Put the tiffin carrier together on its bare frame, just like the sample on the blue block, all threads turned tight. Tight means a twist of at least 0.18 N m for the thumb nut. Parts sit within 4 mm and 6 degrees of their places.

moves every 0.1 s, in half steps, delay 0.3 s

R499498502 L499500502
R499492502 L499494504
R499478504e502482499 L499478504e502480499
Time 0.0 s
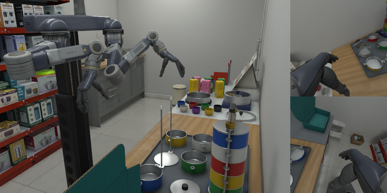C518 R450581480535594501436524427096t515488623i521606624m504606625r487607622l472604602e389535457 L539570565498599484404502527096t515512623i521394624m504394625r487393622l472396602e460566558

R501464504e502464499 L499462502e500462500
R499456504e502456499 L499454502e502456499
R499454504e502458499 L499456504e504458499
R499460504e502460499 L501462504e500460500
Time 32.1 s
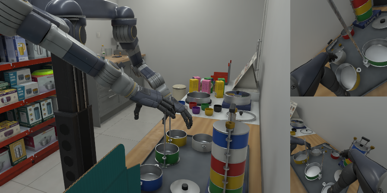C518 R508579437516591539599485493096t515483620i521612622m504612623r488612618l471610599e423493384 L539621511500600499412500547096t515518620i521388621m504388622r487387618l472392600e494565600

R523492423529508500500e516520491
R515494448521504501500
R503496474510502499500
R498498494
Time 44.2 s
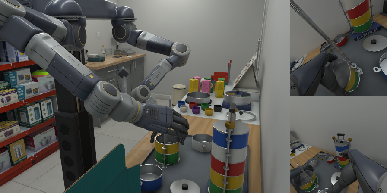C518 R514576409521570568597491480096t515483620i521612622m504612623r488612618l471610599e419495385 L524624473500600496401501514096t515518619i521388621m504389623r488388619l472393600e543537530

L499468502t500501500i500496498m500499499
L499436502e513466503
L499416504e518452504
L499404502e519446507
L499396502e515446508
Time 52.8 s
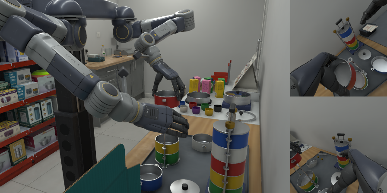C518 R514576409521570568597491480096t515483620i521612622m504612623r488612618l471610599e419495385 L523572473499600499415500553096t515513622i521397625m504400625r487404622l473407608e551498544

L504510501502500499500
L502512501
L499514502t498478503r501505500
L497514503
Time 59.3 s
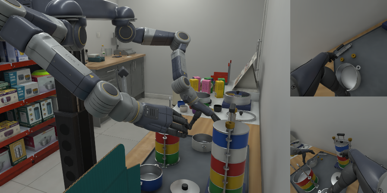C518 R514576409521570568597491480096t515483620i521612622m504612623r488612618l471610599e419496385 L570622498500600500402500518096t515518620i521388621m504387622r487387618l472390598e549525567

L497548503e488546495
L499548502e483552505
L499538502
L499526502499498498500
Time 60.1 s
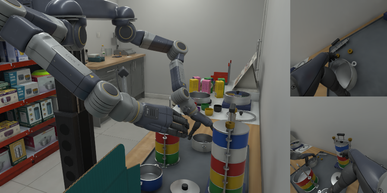C518 R514576409521570568597491480096t515483620i521612622m504612623r488612618l471610599e419495385 L570635498500600500401500516096t515518620i521388621m504387622r487387618l472390598e546538566

Lt500494503i500504503m500506503r500504503
Lt500494503i500505503m500506503r500504503
Lt500495502i500506503m500505501r500505502l500502501
Lt500499500i500503501m500505500r500506501
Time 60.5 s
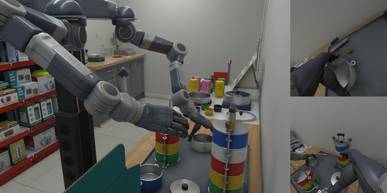C518 R514576409521570568597491480096t515483620i521612622m504612623r488612618l471610599e419496385 L570637498500600500401500516096t515517621i521389621m504390623r487389619l472394601e545539566

Lm500505500r500506500
Lm500505500r500505500l500496498
Lm500505500r500505500
Lm500501500r500505500
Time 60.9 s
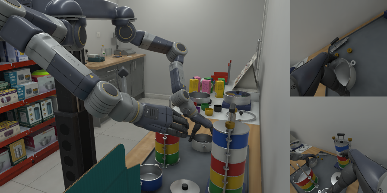C518 R514576409521570568597491480096t515483620i521612622m504612623r488612618l471610599e419496385 L570637498500600500401500516096t515516622i522392623m504397625r487395622l472398603e545539566

Lt499487503i499507502m500503500r500503500l500501500
Lt499475505i499513504m500506501l500502501
Lt500466505i499518505m500510501
Li499518505r501504501l500498499
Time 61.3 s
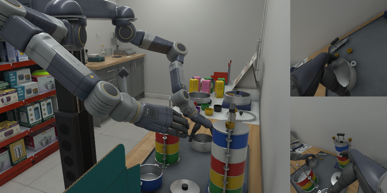C518 R514576409521570568597491480096t515483620i521612622m504612623r488612618l471610599e419496385 L570637498501600500401501516096t516515622i521393624m504399625r487402621l472394601e545539566

hold
Lr501505501l500499499
Lt500468504l500501501
hold
Lr500504500l500499500
Ll500501501
L499498502
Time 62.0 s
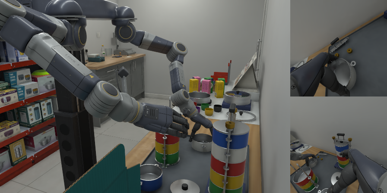C518 R514576409521570568597491480096t515483620i521612622m504612623r488612618l471610599e419496384 L570637498500600500401500516096t515513622i521394624m504399625r487402622l472395601e545539566

L499478502
L501452502r501502500e510470508
L501428504e514452515
L499412502e514444515
L498398499500502500500e513436517
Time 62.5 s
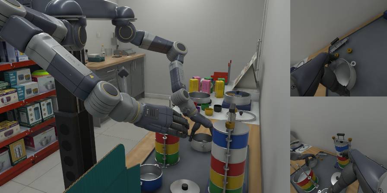C518 R514576409521570568597491480096t515483620i521612622m504612623r488612618l471610599e419496385 L569636498500600500401500516096t515513622i521394624m504399625r487402622l472396602e546538567

L495392495500504500500e511430511
L487392483e511432501
L478398466500504500500e509446481
L465410447e512454459
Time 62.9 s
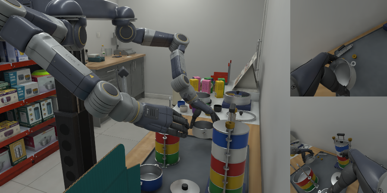C518 R514576409521570568597491480096t515483620i521612622m504612623r488612618l471610599e419495385 L570616498501600500401500517096t515513622i521394624m504399626r487402621l472396602e548526571

L455420435500504500500e511466443
Re502500499 L446428432e509474435
Re502500499 L435434437500502500500e506478430
L426434450500504500500e501478434
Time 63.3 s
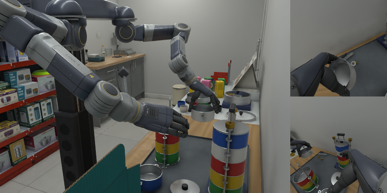C518 R515576409521570568597491480096t515483620i521612622m504612623r488612618l471610599e419495385 L565594490501600500402501519096t515513622i521394624m504399626r487402621l472396602e551513567

L420432466e499472444
L413434484500504500500e494472448
L408438496e493474450
L405444503501504502500e491480451
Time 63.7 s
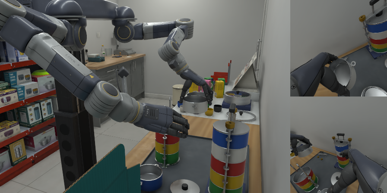C518 R515576408521570568597491480096t515483620i521612622m504612623r488612618l471610599e419496385 L551578476501600500402501522096t515513622i521394624m504399626r487402621l472396602e552507553

L414456505e491484453
L445500505500502500500e494504464
L478538504500502500500t500469504m501510500r500503501e500520484
L495550504
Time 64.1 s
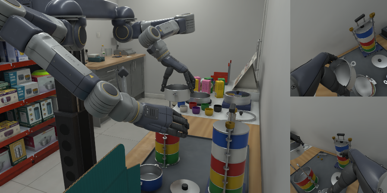C518 R514576409521570568597491480096t515483620i521612622m504612623r488612618l471610599e419495385 L531564473501600500403501524096t515513622i521394624m504399626r487402621l472396602e551501541

L499542504
L499522504r500505501
hold
hold
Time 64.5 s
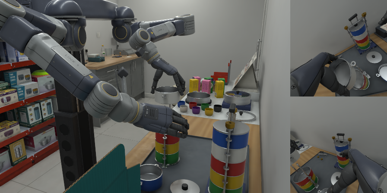C518 R514576408521570568597491480096t515483620i521612622m504612623r488612618l471610599e419496385 L524569473501600500403501526096t515513622i521394624m504399625r487402622l472396602e550504536

L499498502
hold
hold
hold
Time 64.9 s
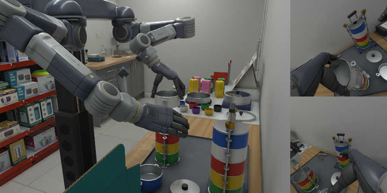C518 R514576409521570568597491480096t515483620i521612622m504612623r488612618l471610599e419495385 L524572473501600500403501526096t515513622i521394624m504399625r487403622l472396602e550506535

hold
L499504502
L501510502
L501512502r501503500
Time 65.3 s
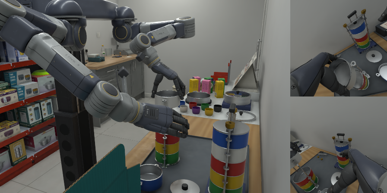C518 R515576409521570568597491480096t515483620i521612622m504612623r488612618l471610599e419496385 L524572473501600500403501526096t515513622i521394624m504399625r487403622l472396602e550506535

L499512504
L499512504
L499512502
L499512502
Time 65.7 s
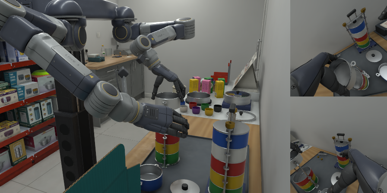C518 R514576409521570568597491480096t515483620i521612622m504612623r488612618l471610599e419496385 L524575473501600500403500526096t515513622i521394624m504399625r487403622l472396602e550507535

L499512502e499504498
L499508502e499500498
Le499494498
hold
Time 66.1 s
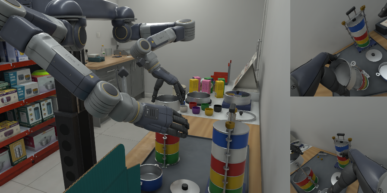C518 R514576409521570568597491480096t515483620i521612622m504612623r488612618l471610599e419496385 L524578473501600500403501526096t515513622i522394624m504399625r487402622l472396602e550509535

hold
hold
hold
L499528504
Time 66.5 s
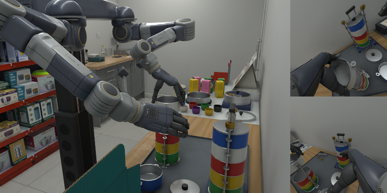C518 R514576409521570568597491480096t515483620i521612622m504612623r488612618l471610599e419495385 L524579473501600500403501526096t515513622i522394624m504399625r487402622l472396602e550509534

L499560504
L499574502
L499572502498498501500e492538488
L497556503
L499538502t501470504r501504500
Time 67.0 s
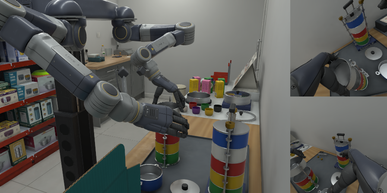C518 R514576409521570568597491480096t515483620i521612622m504612623r488612618l471610599e419496385 L524588473501600500403500526096t515513622i522394624m504399625r487402622l472396602e550513534

L499524502
L499514504
L499506504t500470504r500502501
Lt499478504i499512503m500508500r500502500
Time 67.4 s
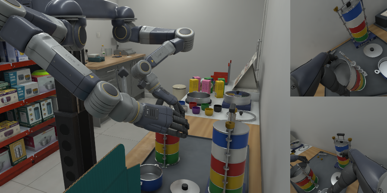C518 R514576408521570568597491480096t515483620i521612622m504612623r488612618l471610599e419495385 L524599473500600500403500525096t516513622i522394624m504399625r487403622l472396602e549520532

Lt500493502i500504501m500503500r500501500
Lt500501500i500499500m500499500r500499500l500499499
Lt500501499i500498499m500498500r500498500l500498498
Lt500501500i500493497m500496500r500496500l500496497
Lt500501500i500495498m500495500r500495500l500495497
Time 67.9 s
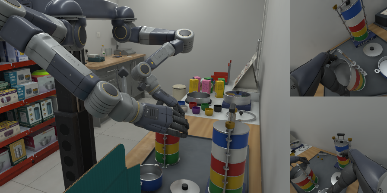C518 R514576409521570568597491480096t515483620i521612622m504612623r488612618l471610599e419495385 L524601473500600500403500525096t516515622i522394624m504399625r487403622l472396602e549522532

Lt502505497i500491494m500491497r500487497l500493496
Lt500503497l500497498
Lt499501498i499499498r501492497l500501500
Lt498498501i499502502l500501500
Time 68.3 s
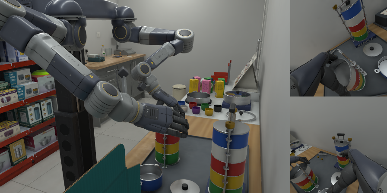C518 R514576409521570568597491480096t515483620i521612622m504612623r488612618l471610599e419495385 L524601473500600500403500525096t516518621i522390622m504394625r487398622l472391599e549522532

Lt500498501l499499499
Lt500498501
Li500502500
hold
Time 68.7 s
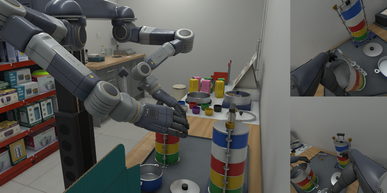C518 R514576409521570568597491480096t515483620i521612622m504612623r488612618l471610599e419495385 L524601473500600500403500525096t515520619i521386620m504388623r488388619l473393600e549522532

hold
Le500514508
L499500502e497550528
Le493576541
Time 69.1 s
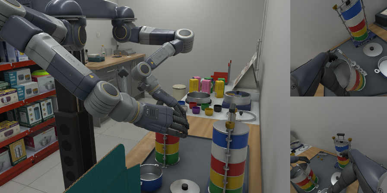C518 R514576409521570568597491480096t515483620i521612622m504612623r488612618l471610599e419495385 L524601473500600500403500525096t515518620i521389621m504388622r488388618l472393600e549522532

Le485584543
Le476584540
Le469580538
Le464576535
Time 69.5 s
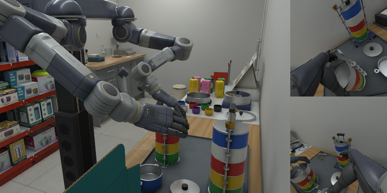C518 R514576409521570568597491480096t515483620i521612622m504612623r488612618l471610599e419495385 L524601473500600500403500525096t515518620i521389621m504388622r488388618l472393600e548531537

Le458574530
Le452572528
Le446568523
Le441564520
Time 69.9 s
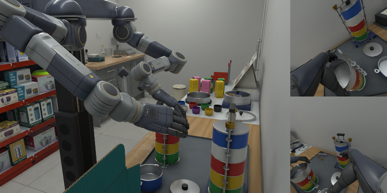C518 R514576409521570568597491480096t515483620i521612622m504612623r488612618l471610599e419495384 L524601473500600500403500525096t515518620i521389621m504388622r488388618l472393600e541549545

Le438560517
Le435554512
L498498501e432550508
Le429544505
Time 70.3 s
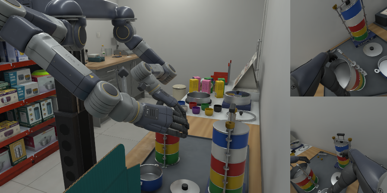C518 R514576409521570568597491480096t515483620i521612622m504612623r488612618l471610599e419496385 L524601473500600500403500525096t515518620i521389621m504388622r488388618l472393600e529565551

L499500502e428540503
Le430534501
Le433528498
R497500505498502501500t500499499i500500499 L499496502e443520495
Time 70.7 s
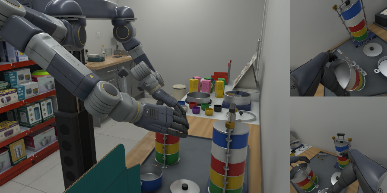C518 R514576409521570568597491480096t515483620i521612622m504612623r488612618l471610599e419495384 L524601473500600500403500525096t515518620i521389621m504388622r488388618l472393600e514576552

R494516516491506506500 L499476502e480506487
R488534532483512513500 L500452506498500501500e518494483
R485554550474520518500 L504434515491506505500
R479566562466524522500 L508432529482512509500
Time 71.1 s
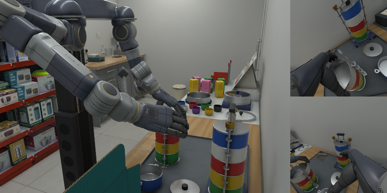C518 R514577409521571567597492478096t515483620i521611621m504612623r488612618l471610599e419495385 L524600473500600500403500525096t515518620i521389621m504388622r488388618l472393600e499582552

R478566564465524522500 L514452558476512513500
R478564558465522522500 L519474584476514513500
R478566556467522523500 L526484595474514511500
R480568555465524524500e588592488 L535486598474514511500e398500492
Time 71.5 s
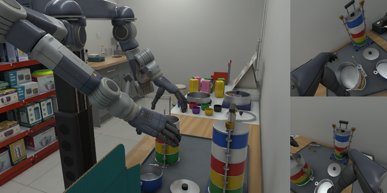C518 R510590419518586547594499465096t515482620i521611621m504612623r488612618l471610599e419496384 L526586477495599491405498531096t515518620i521389621m504388622r488388618l472393600e500582552

R481572551463524523500e608612502 L546486599474514509500e432494465
R490574538464524520500e609618520 L571480617464520514500
R495570526469522517500e589606532 L595476628456520512500
R496558516478514510500e556576530 L598478610457520510500
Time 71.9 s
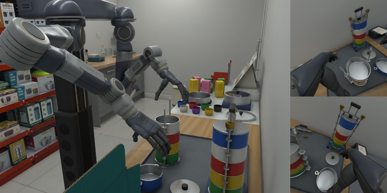C518 R505606431509597521586503448096t515482619i521612621m504612623r488612618l471610599e432513381 L529584493485596475408496540096t515518620i521389621m504388622r488388618l472393600e471586556

R498538507486506504500e528540519 L593480582463516508500
R496518501 L587482559467514509500
L579486547473512507500
L560488531480508503500
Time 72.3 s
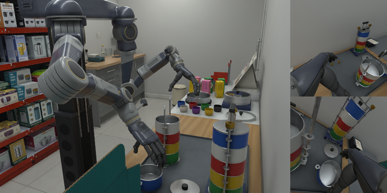C518 R504620435500600501578500437096t515482619i521612621m504612623r488612618l471610599e450535387 L549579516472583452415501552096t515518620i521389621m504388622r488388618l472393600e479585557

L541492520486504502500
L519498509
L502500501498500501500
hold
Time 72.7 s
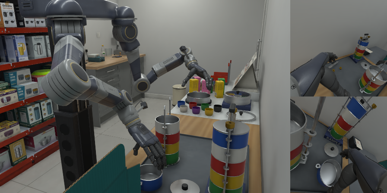C518 R503621435500600500578499437096t515482619i521612621m504612623r488612618l471610599e452537388 L565576526464572440419508558096t515518620i521389621m504388622r488388618l472393600e496581568

hold
hold
hold
hold
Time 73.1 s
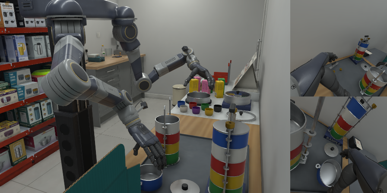C518 R503621435500600500578500437096t515482619i521612621m504612623r488612618l471610599e452537388 L566576526464570439419509558096t515518620i521389621m504388622r488388618l472393600e498580569

hold
R499500498 L496500499
hold
R498498501
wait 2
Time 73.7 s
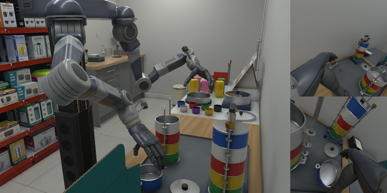C518 R504621434500600500578500437096t515482619i521612621m504612623r488612618l471610599e451536388 L566576526464570439419509558096t515518620i521389621m504388622r488388618l472393600e497580569

R496520501
R497540503501500502500
R496548501
R498548501e508524512
R498538501
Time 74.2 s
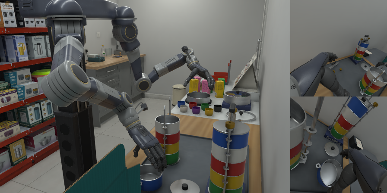C518 R503624435500600500578500437096t515482619i521612621m504612623r488612618l471610599e451538388 L566576526464570439419509558096t515518620i521389621m504388622r488388618l472393600e497580569

R498526501
R498520501
R498516501
R498508501
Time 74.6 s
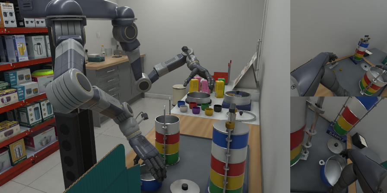C518 R503634435499600500578500437096t515482619i521612621m504612623r488612618l471610599e452543391 L566576526464570439419509558096t515518620i521389621m504388622r488388618l472393600e497581569

R498502501t500503502i500497502m500495502r500496502l501493505
Rt500504503m500494503r500495503
Ri500496503
Rt500505502i500495502m500495501r500496502
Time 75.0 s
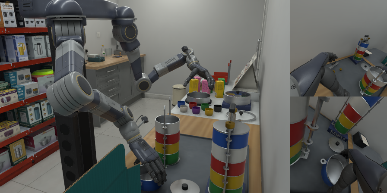C518 R503637435499600500578500437096t515482620i521612621m504612623r488612618l471609599e452545392 L566576526464570439419509558096t515518620i521389621m504388622r488388618l472393600e497581569

Ri500495502m500495500r500495501
Rt500502501i500499500m500495500r500495500
Rt500501500m500495500r500496500l499503498
Rt500511503i500496501m500498500r500497500
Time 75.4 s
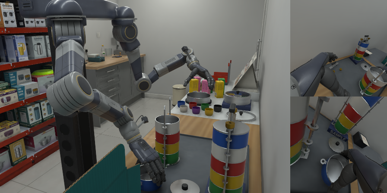C518 R503637435500600500578500437096t515486622i521608623m504605625r488607622l472602603e452545392 L566576526464570439419509558096t515518620i521389621m504388622r488388618l472393600e497581569

Rt500524505i500489503m500495501
Rt501534504i500484504m500491501l500501499
Rt500531504m501489501
Rt501532504i499481505m501484500r500496501
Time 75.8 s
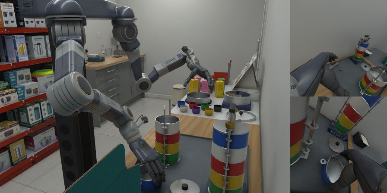C518 R503637435500600500578500437096t515486622i521607623m504603625r488602622l472604602e452545392 L566576526464570439419509558096t515518620i521389621m504388622r488388618l472393600e497581569

Rr500495501l500501500
Rt500532504
Rm500486501r500498500
Rl500498501
hold
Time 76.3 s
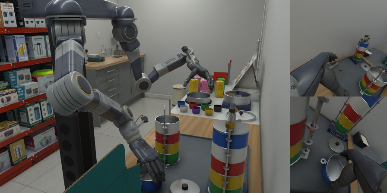C518 R503637435500600500578500437096t515489623i522606624m504603625r487600622l471606601e452545392 L566576526464570439419509558096t515518620i521389621m504388622r488388618l472393600e497581569

hold
hold
Rm501486500r501497500l500501499
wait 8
R498478501
R498452501e503472487
R498430501500498500500t499533504i498483504r501496501e503458481
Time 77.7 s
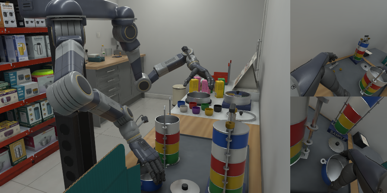C518 R503637435500600500578500437096t515488623i521606624m504603625r487600622l471605601e452545392 L566576526464570439419509558096t515518620i521389621m504388622r488388618l472393600e497581569

R499414502500496500500e498448476
R498400501500494500500e496438478
R498392501500492500500e492430477
R498388501500492500500e488428480
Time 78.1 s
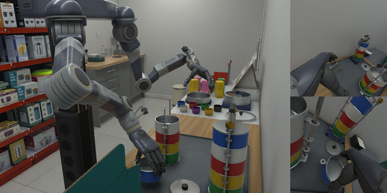C518 R504625435499600500578500438096t515489623i522605624m503603625r487600622l471605601e452539389 L566576526464570439419509558096t515518620i521389621m504388622r488388618l472393600e497581569

R498388501500494500500e489424484
R498388501500494500500e486418487
R499388502500492500500e483416492
R502390508500492500500e485418498 Le498496499
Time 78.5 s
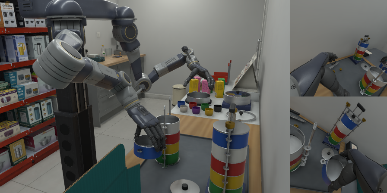C518 R504601435500600500582500442096t515489623i522606624m503603625r487600622l471605601e450524384 L566576526464570439419509558096t515518620i521389621m504388622r488388618l472393600e497581569

R507394517500494500500e499428504
R521414546501492502500e550452515
R537438575501492502500e602478526
R549456590500492500500e630488545
